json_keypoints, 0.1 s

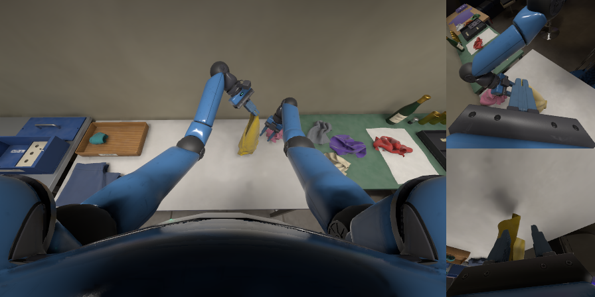R 612 -257 199, -25 35 -90, -63 -77 -13, 44. L 567 -142 452, -33 -70 -64, -63 66 -40, 2. Base. Head 0 60. Camera 97 0 946, 50 0 -87, 0 -100 0
{"right": {"points": [642.0, -299.2, 307.4, 632.2, -232.7, 203.0, 592.2, -281.9, 195.0]}, "left": {"points": [606.6, -58.6, 528.9, 560.1, -135.0, 448.1, 573.9, -149.5, 456.8]}, "base": [0.0, 0.0, 0.000], "head": [0.001, 1.048]}

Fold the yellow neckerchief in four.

{"right": {"points": [642.1, -294.0, 306.9, 632.0, -228.1, 202.1, 593.0, -278.2, 193.9]}, "left": {"points": [606.4, -58.4, 529.1, 559.5, -134.4, 448.2, 574.0, -149.6, 457.3]}, "base": [-0.2, 0.0, 0.000]}
